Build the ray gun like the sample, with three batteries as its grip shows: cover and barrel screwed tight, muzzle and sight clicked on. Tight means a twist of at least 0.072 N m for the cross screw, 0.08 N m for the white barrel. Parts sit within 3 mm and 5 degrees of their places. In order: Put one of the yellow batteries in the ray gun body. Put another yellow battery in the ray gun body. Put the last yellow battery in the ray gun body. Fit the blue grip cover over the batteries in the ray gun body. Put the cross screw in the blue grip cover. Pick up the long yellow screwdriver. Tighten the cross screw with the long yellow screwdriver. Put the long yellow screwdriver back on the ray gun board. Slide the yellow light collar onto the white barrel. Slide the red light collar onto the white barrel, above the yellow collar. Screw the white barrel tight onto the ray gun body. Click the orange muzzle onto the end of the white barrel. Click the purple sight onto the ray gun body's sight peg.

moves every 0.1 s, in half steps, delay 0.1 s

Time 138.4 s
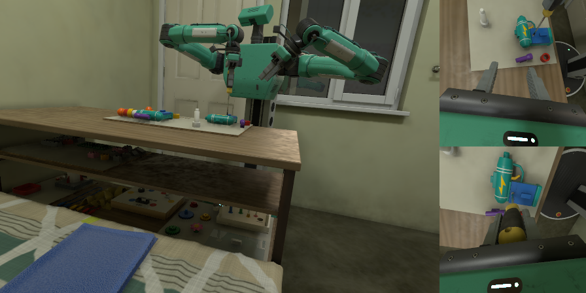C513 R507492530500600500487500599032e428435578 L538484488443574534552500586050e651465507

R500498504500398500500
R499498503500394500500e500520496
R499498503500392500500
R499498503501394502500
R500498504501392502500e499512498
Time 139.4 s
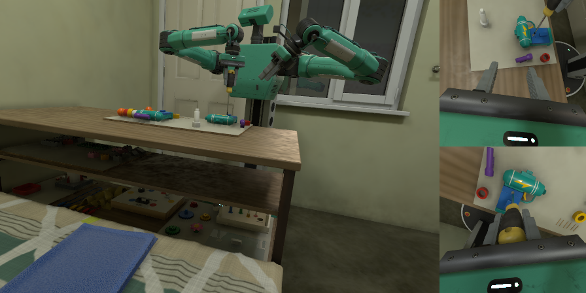C513 R507492531500600500411500454032e427444577 L538484488443574534552500586050e651465507

R499498503501394502500
R499498503500394500500
R499498503500394500500e501514497
R499498503500394500500
R499498503500394500500e498506501
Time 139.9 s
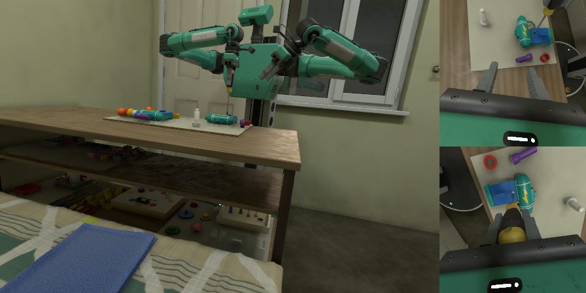C513 R507492531500600500488500401032e428448576 L538484488443574534552500586050e651465507

R499500503500392500500
R499498503498392501500
R499496503500394500500
R499498503500394500500e503510496
R499500503500394500500
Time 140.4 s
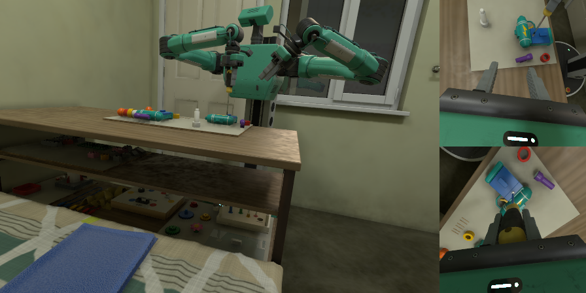C513 R507492531500600500576500435032e428450576 L538484488443574534552500586050e651465507

R499498503500394500500
R499500503500400500500
R501498502500434500500
hold
hold
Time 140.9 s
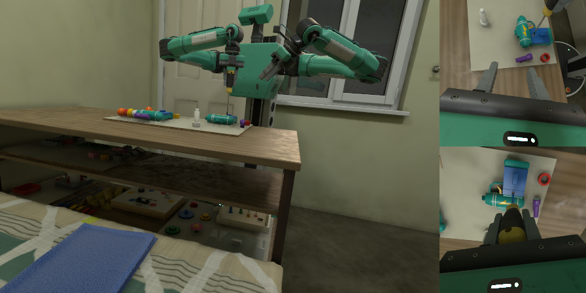C513 R507492531500600500600500507032e428452576 L538484488443574534552500586050e651465507

hold
R499502503
R499508503
R499512503500520500500
R499512503500558500500
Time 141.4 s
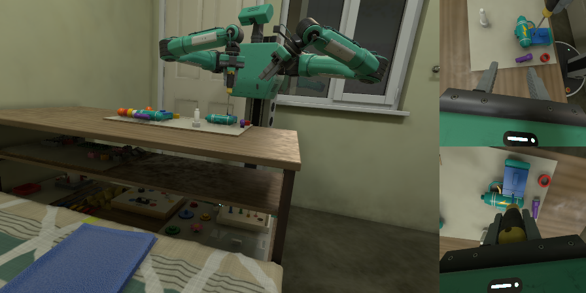C513 R507493531500600500600500502032e428452576 L538484488443574534552500586050e651465507

R499510503500588500500
R499508503500596500500
R497508504500600500500
R497506504500598500500
R497506504500598500500
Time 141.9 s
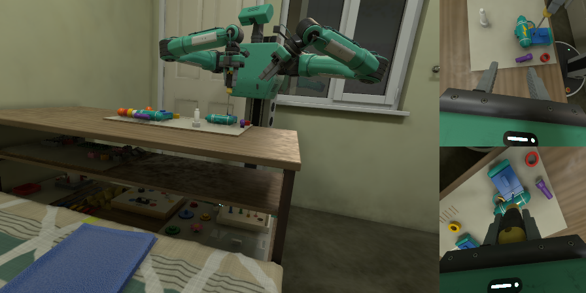C513 R507493531500600500567500426032e428453576 L538484488443574534552500586050e651465507

R499506503500598500500
R499506503500600500500
R499506503500598500500
R499506503500598500500
R497506504500598500500
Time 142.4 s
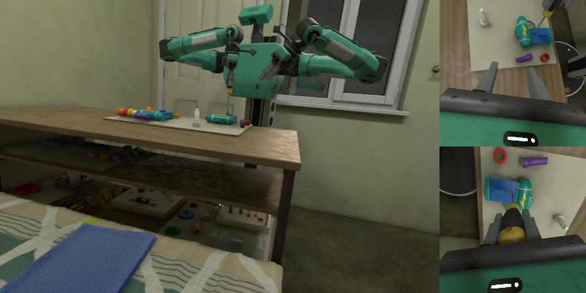C513 R508493531500600499486500401032e428453576 L538484488443574534552500586050e651465507

R497506504500600500500
R497506504500598500500
R499506503502598499500
R499506503502592499500
R499506503503570501500
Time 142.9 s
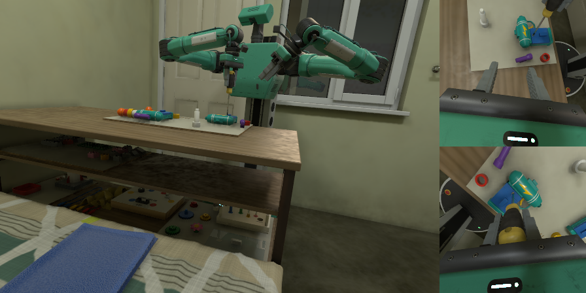C513 R507493531500600499415500448032e428453576 L538484488443574534552500586050e651465507

R499506503501546502500
R498506505500534500500
R498506505500534500500
R497506504502534499500
R499506503503532501500
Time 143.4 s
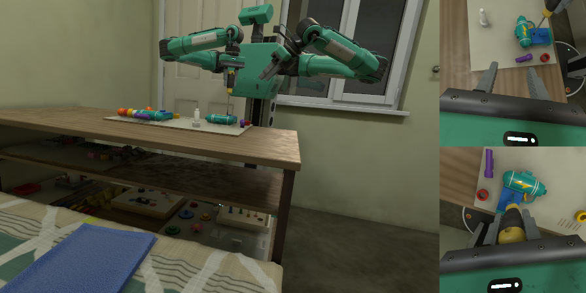C513 R507493531500600499402500481032e428452576 L538484488443574534552500586050e651465507

R499506503503544501500
R498506505500570500500
R498506505500590500500
R497506504502598499500
R499508503502598499500
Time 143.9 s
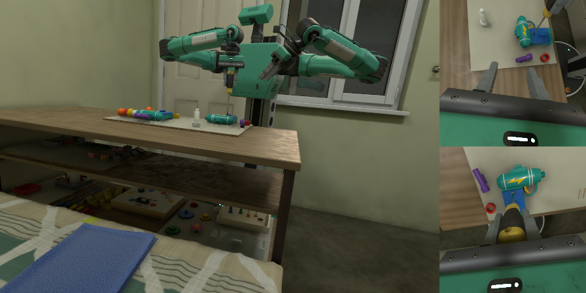C513 R507493531500600499410500544032e428452576 L538484488443574534552500586050e651465507

R499506503502598499500
R500504504500596500500
R500506504500576500500
R499506503500550500500
R499506503502536499500
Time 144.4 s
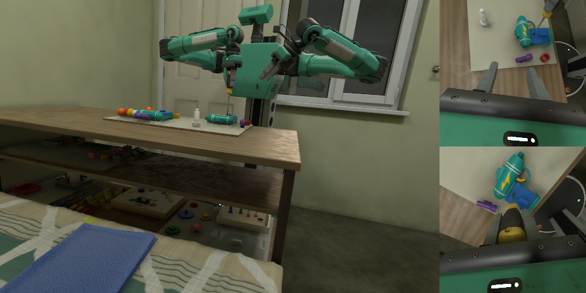C513 R508493531499600499462500592032e428452576 L538484488443574534552500586050e651465507

R497506504502534499500
R499506503500532500500
R500506504500532500500
R500506504500530500500
R499506503502518499500
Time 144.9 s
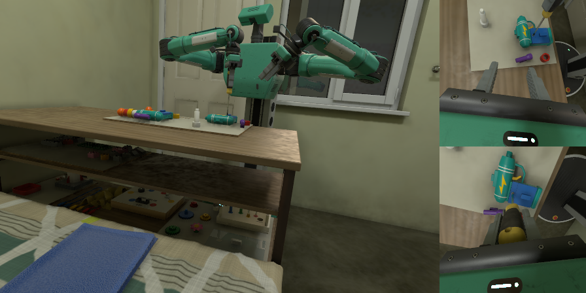C513 R508493531499600499490501599032e428452576 L538484488443574534552500586050e651465507

hold
hold
R499498503500500500500
R499494503
R500492504500494500500
R500492504500456500500
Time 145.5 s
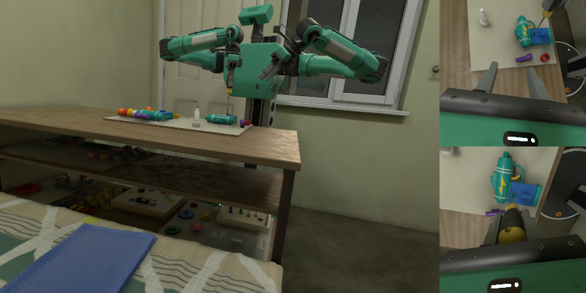C513 R507493530500600500492500600032e428452576 L538484488443574534552500586050e651465507

R500496504500416500500
R499498503500398500500
R499498503500394500500
R499498503500394500500
R500498504500394500500
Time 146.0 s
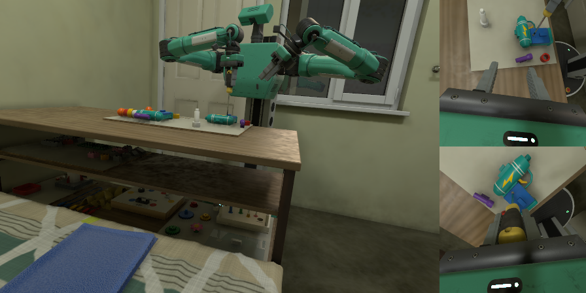C513 R507492531500600500424500565032e428454576 L538484488443574534552500586050e651465507

R500498504500392500500e500500500
R499498503500394500500e499476503
R499498503500392500500e497468504 Le494502497
R499498503500394500500
R497496504500394500500
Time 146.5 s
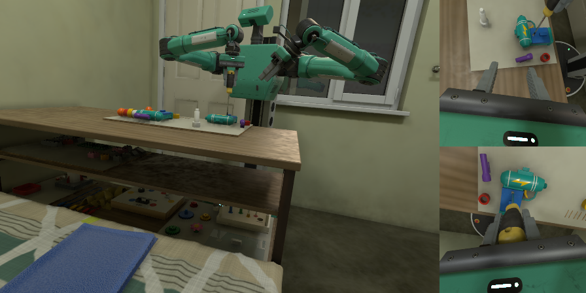C513 R508492531500600500404500472032e428450576 L538483488443574535552500586050e651464507

R497502504501394502500
R498498501498392501500e500502500
R499498503500392500500
R499496503500392500500
R499498503500392500500
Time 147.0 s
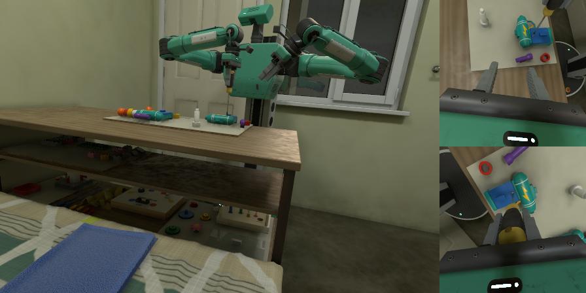C513 R507493531500600500469500405032e428452576 L538484488443574534552500586050e651465507

R499498503500392500500
R499498503500394500500
R499498503498394501500e500500500
R499498503498392501500
R499498503500392500500
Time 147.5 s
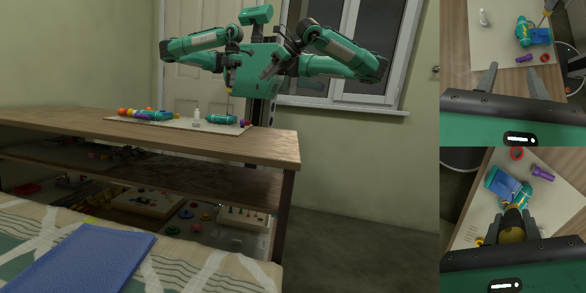C513 R507492531500600500562500422032e428453576 L538484488443574534552500586050e651465507

R499498503500394500500e502498499
R499498503500394500500e497470504
R499498503500400500500
R501496502500436500500
R499498503500476500500
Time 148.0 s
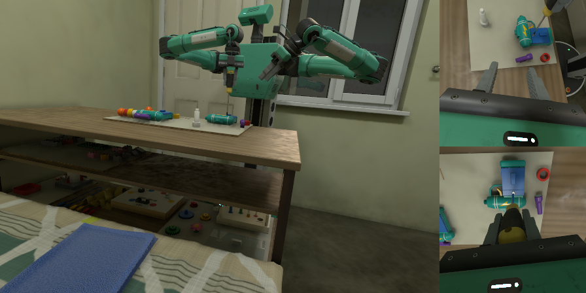C513 R507493531500600500600500503032e428450576 L538484488443574534552500586050e651465507

R499498503
hold
R499498503
R499506503
R499514503500506500500
R499514503500538500500
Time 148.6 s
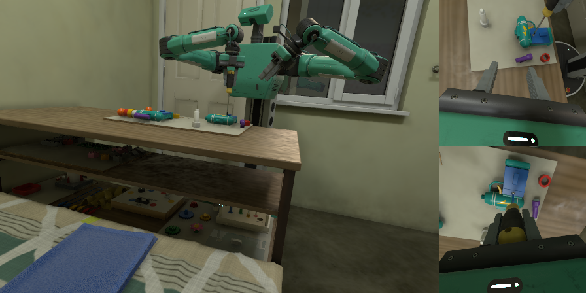C513 R507493531500600500600500507032e428451576 L538484488443574534552500586050e651465507

R499512503500576500500
R499512503500596500500
R499510503500598500500
R499508503500582500500
R499506503500556500500
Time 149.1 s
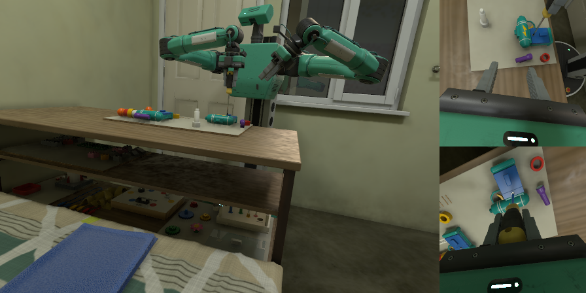C513 R507493531500600500581500441032e428451576 L538484488443574534552500586050e651465507

R497506504500538500500
R497506504500534500500
R499506503500534500500
R499506503500532500500
R499506503500534500500
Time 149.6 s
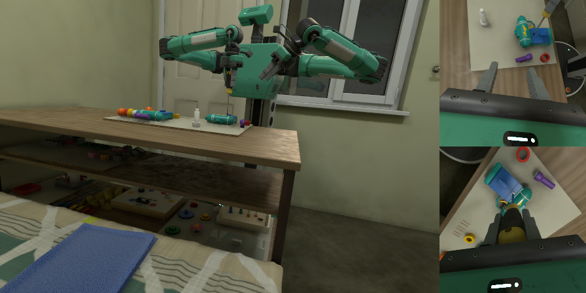C513 R507493531500600500555500417032e427451576 L538484488443574534552500586050e651465507

R499506503500556500500
R499506503500582500500
R499506503500596500500
R499506503500598500500
R499506503500598500500
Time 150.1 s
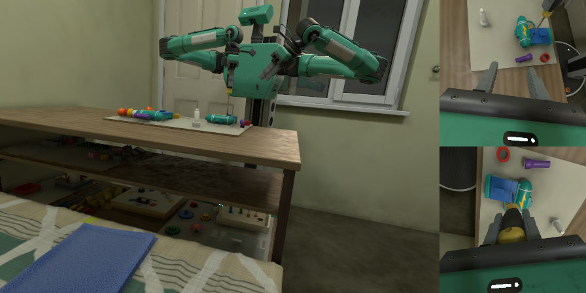C513 R507493531500600500494500400032e427451576 L538484488443574534552500586050e651465507

R499506503500600500500
R499506503500598500500
R499506503500598500500
R499506503500598500500
R499506503500598500500
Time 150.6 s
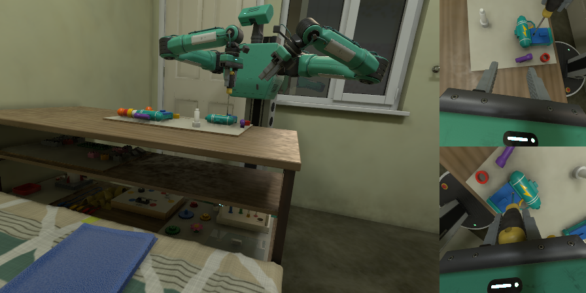C513 R507493531500600500419500441032e427450576 L538484488443574534552500586050e651465507

R499506503500600500500
R499506503500598500500
R499506503500598500500
R497506504500598500500
R497506504500598500500
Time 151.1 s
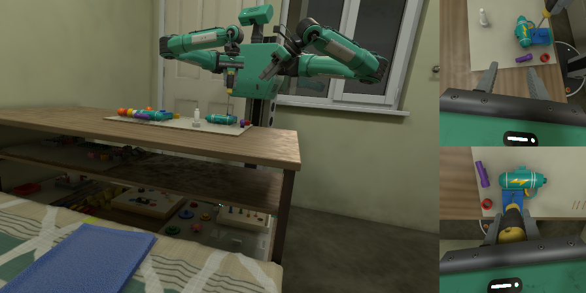C513 R508494531500600500404500527032e428449576 L538484488443574534552500586050e651465507

R497506504500598500500
R499506503500600500500
R499506503500600500500
R499508503500600500500
R499508503500588500500
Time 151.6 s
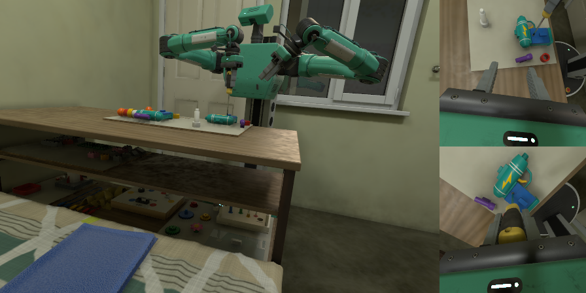C513 R507494531500600500461500592032e428448576 L538484488443574534552500586050e651465507

R499506503500554500500
R499506503500520500500
hold
hold
R499496503
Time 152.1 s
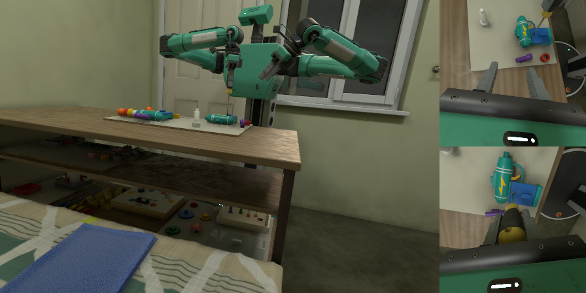C513 R507494531500600500493500600032e428448576 L538484488443574534552500586050e651465507

R499492503500494500500
R499492503500458500500
R500496504500418500500
R500498504500396500500
R500498504500394500500
